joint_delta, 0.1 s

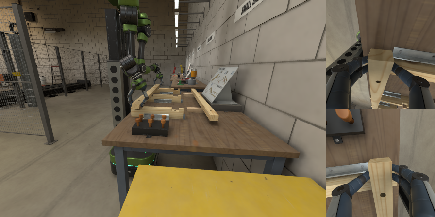R joints 75 -5 108 32 -94 109, 211 -557 97, -12 0 -99, -99 0 12, 39, tips 0 -27 145, 12 28 147, -12 28 147. L joints 71 -20 119 38 -101 125, 207 384 95, -12 -34 -93, 99 0 -13, 39, tips 0 27 144, 12 -29 146, -12 -29 146. Torso joints 719. Base. Camera 440 -1326 306, -9 95 -29, 99 10 1

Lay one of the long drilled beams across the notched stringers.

R495501486494512497485t500526490i500476493m500476493 L495502484495513494486t500475491i500523493m500522493 B500500500
